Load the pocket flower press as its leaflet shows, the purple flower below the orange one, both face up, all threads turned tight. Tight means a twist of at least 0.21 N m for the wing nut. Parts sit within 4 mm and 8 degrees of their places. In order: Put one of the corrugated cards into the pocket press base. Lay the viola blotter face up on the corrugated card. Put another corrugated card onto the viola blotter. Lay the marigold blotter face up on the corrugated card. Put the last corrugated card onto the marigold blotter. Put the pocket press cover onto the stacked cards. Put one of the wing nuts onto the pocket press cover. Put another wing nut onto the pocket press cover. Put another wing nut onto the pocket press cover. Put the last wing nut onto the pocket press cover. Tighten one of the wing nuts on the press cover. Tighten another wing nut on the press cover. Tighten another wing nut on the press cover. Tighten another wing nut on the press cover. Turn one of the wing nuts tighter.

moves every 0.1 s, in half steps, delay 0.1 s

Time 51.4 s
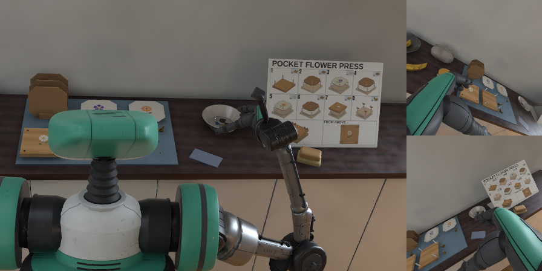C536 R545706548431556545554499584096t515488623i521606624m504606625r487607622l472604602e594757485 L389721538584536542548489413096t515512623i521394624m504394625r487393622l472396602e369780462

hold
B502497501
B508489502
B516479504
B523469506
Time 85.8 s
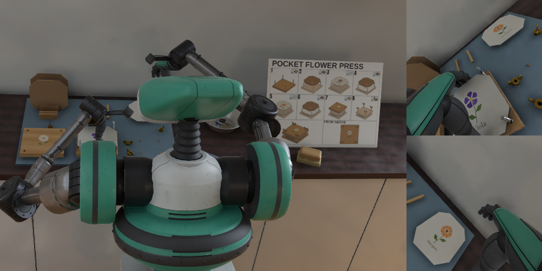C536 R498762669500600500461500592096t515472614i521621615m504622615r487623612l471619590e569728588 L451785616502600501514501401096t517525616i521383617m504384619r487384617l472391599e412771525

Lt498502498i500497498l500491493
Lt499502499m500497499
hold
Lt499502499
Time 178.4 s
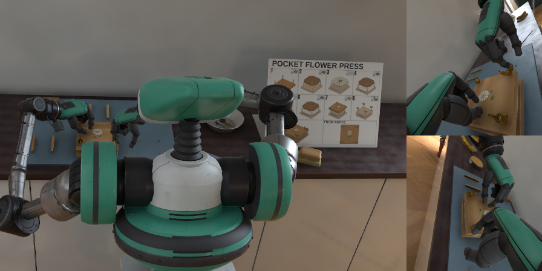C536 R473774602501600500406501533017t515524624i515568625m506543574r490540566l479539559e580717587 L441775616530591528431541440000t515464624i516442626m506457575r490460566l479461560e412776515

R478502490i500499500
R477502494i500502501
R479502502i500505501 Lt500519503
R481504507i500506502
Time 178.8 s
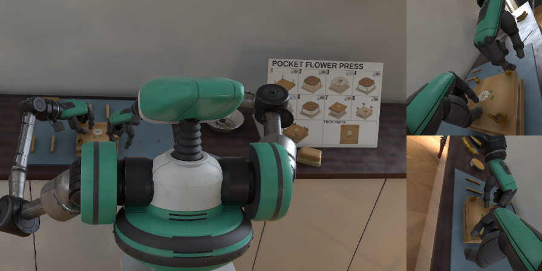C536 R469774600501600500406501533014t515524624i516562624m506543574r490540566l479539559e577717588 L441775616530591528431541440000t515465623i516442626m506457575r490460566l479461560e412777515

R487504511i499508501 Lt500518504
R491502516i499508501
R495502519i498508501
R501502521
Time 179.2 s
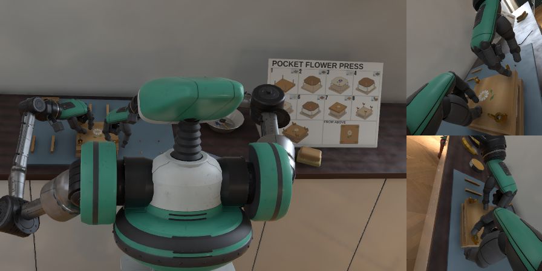C536 R467774602501600500405501533016t515524624i516567625m506544574r490540566l479539559e574718588 L441775616530591528431541440000t515463624i516442626m506457575r490460566l479461560e412777515

R504502522e504498499
R509502521e506498500
R513502520e513498499
R516502517 Lt500519503
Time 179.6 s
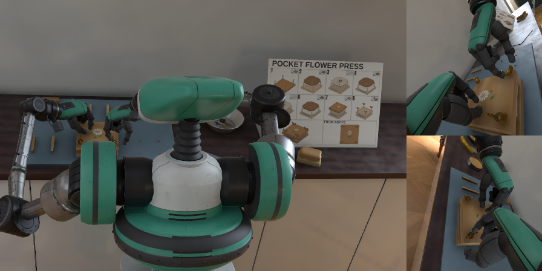C536 R468774606501600500405501532019t515524624i515573626m506544574r490540566l479539559e574718588 L441775616530591528431541440000t515463624i516442626m506457575r490460566l479461560e412776515

R518502511i499498499
R519502505i499496499 Lt500519503
R518502501i499495499
R516502496i500494499
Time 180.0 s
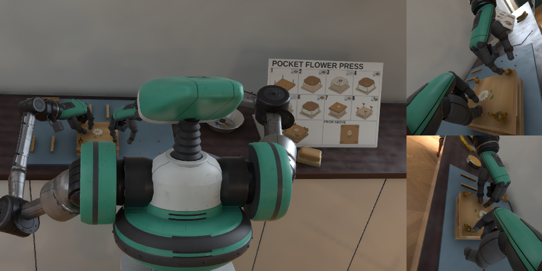C536 R473774607501600500406500533020t515524624i514574626m506544574r490540566l479539559e579718588 L441775616530591528431541440000t516463624i516442626m506457575r490460566l479461560e412776515

R512502493i501493499
R508502488i501492499
R502500484i501492499
R497500482i501492499
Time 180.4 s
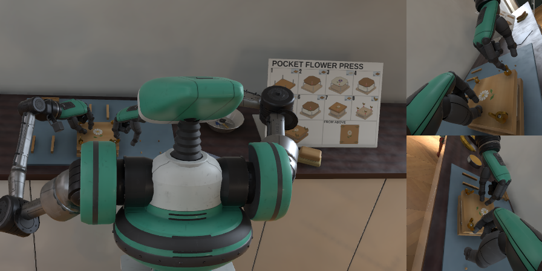C536 R475774605501600500406501533018t515524624i514571625m506543574r490540566l479539559e581718587 L441775616530591528431541440000t516463624i516442626m506457575r490460566l479461560e412776515

R490500483i501492499
R486502484 Lt499519503
R481502485
R479502486
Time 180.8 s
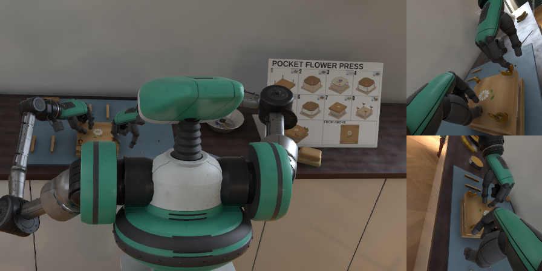C536 R473774602501600500406501534015t515524624i515565625m506543574r490540566l479539559e579717588 L441775616530591528431541440000t516463624i516442626m506457575r490460566l479461560e412776515

R478502488i501499500 Lt498519502
R477502492
R479504501i500505501
R481504507i499507501
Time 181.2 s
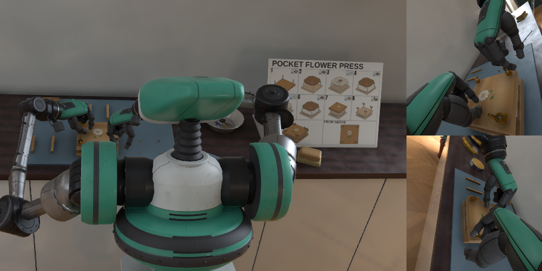C536 R469774600501600500406501533013t515524624i516561624m506543574r490540566l479539559e576718588 L441775616530591528431541440000t515464623i516442626m506457575r490460566l479461560e412777515

R487504511i499509502e487498501
R489502516i499510502e492496500
R493502519i499510502 Lt499519504
R498502522i498509501
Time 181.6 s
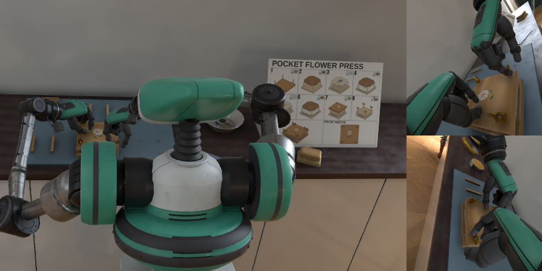C536 R467774602501600500405501533016t515524624i516566625m506544574r490540566l479539559e574717588 L441775615530591528431541440000t515463623i516442626m506457575r490460566l479461560e412777515

R504502524 L499520502
R508502523i498504500
R511502520
R514502516i499499500
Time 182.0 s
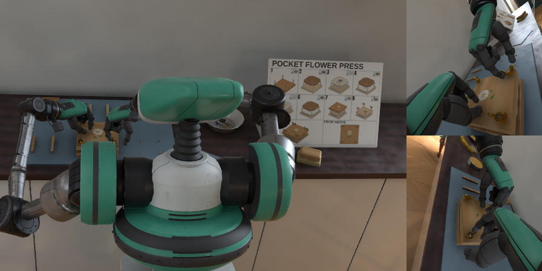C536 R468774606501600500405501533020t515524624i515574626m506544574r490540566l479539559e574718588 L441775616530591528431541440000t516463624i516442626m506457575r490460566l479461560e412777515

Ri499497499
Ri500494499
R499500502i500493499 Lt498519503
Ri501492499
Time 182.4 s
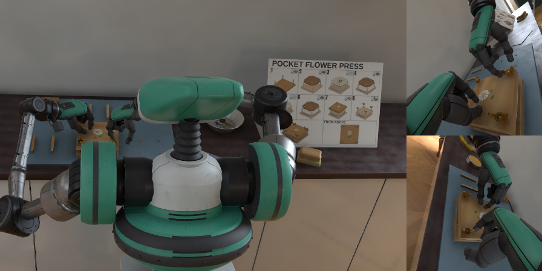C536 R470775607501600500406501533021t515524624i514575626m506544574r490540566l479539559e576719588 L441775616530591528431541440000t516463624i516442626m506457575r490460566l479461560e412777515

Ri501491499
Ri501490499 Lt497520503
Ri501490499
Ri501490498
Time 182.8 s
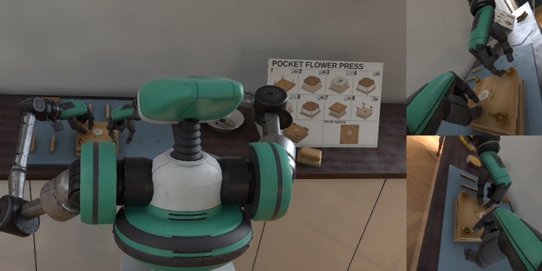C536 R470775607501600500406501533019t515524624i514572626m506543574r490540566l479539559e576719588 L441775616530591528431541440000t515463624i516442626m506457575r490460566l479461560e412777515

Ri501490498
hold
Ri501492499
Ri501494499
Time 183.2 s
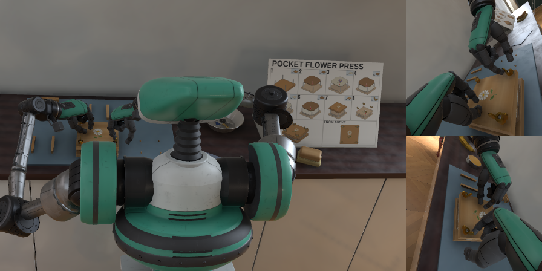C536 R470774607501600500406501533016t515524624i515567625m506543574r490540566l479539559e576719588 L441775616530591528431541440000t515463624i516442626m506457575r490460566l479461560e412777515

hold
Ri501496499
R506502500
R515502498i501497499
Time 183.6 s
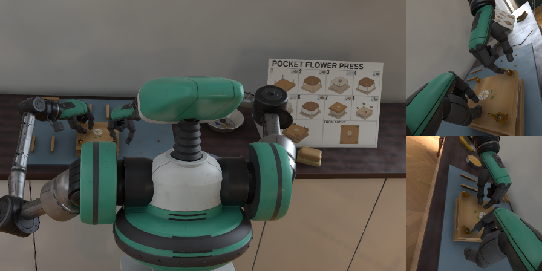C536 R470774607501600500406501533016t515524624i515566625m506543574r490540566l479539559e576719588 L441775616530591528431541440000t515463624i516442626m506457575r490460566l479461560e412777515

R518502497i500497500
R516502496i500498500
R512502493
R509502488
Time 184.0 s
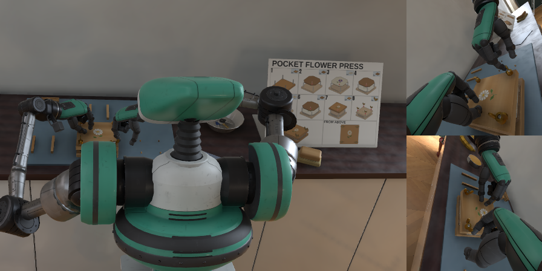C536 R474774606501600500406500533016t515524624i515568625m506543574r490540566l479539559e580719588 L441775616530591528431541440000t515463624i516442626m506457575r490460566l479461560e412777515

R504500486
R498500485i500498499
R492502485
R488502484i500499500e492490500
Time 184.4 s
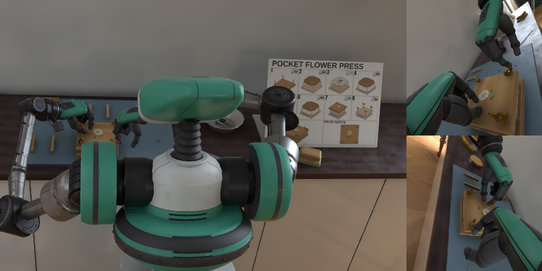C536 R475774603501600500406501533016t515524624i515567625m506543574r490540566l479539559e581718587 L441775616530591528431541440000t515463624i516442626m506457575r490460566l479461560e412777515

R483502485i500501500
R480502488 Lt498520503
R479502492
R479502494i500503501 L499520502
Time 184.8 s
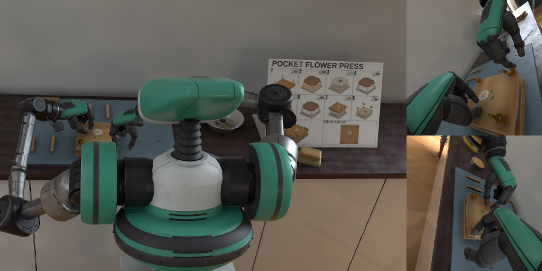C536 R472774600501600500406501533015t515524624i515565624m506543574r490540566l479539559e579717587 L441775616530591528431541440000t515464624i516442626m506457575r490460566l479461560e412776515

R478502498i500504501
R479504502i500506502
R483504510i500507502
R488502515i500508501
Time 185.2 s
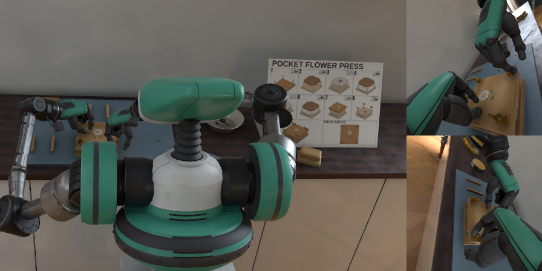C536 R468775600501600500406501533015t515524624i516565625m506543574r490540566l479539559e576717588 L441775616530591528431541440000t515464624i516442626m506457575r490460566l479461560e412776515

R493502519i499507501
R497502520 Lt499519503
R501502521
R504502522
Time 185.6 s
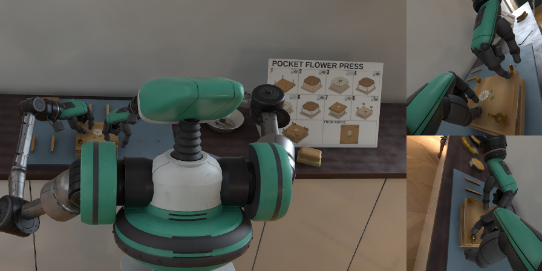C536 R467775603501600500405501532018t515524624i516571626m506544574r490540566l479539559e574718588 L441775616530591528431541440000t515464624i516442626m506457575r490460566l479461560e412777515

R511502522i498501499
R514502518
R515502514i498498499
R518502511i499497499
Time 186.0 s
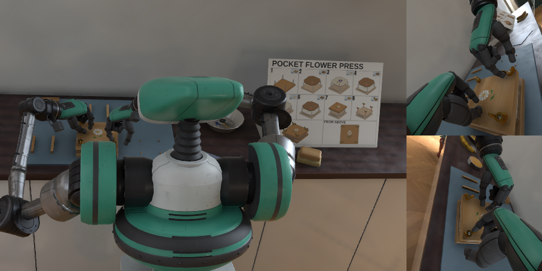C536 R470775606501600500405501533020t515524624i514574626m506544574r490540566l479539559e576719588 L441775616530591528431541440000t515464624i516442626m506457575r490460566l479461560e412776515

R519502505i500496499
R516502500i500495499 Lt499519503
R514502495i500494500
R511502491i500493500e513492497
